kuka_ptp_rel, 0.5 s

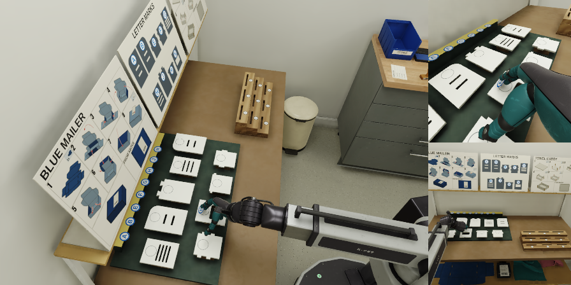R joints 23 90 57 -23 -53 95, 669 -301 77, 60 9 -79, -8 -98 -17, 93, tips 15 -10 122, 24 103 119, 6 105 123, -9 31 78, -18 32 71. Torso joints 546. Base. Camera 774 271 1139, -14 -65 -75, -98 18 3

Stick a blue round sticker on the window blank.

PTP_REL {A1 -2.13, A2 1.86, A3 58.7, A4 -3.29, A5 -19.48, A6 -6.80}
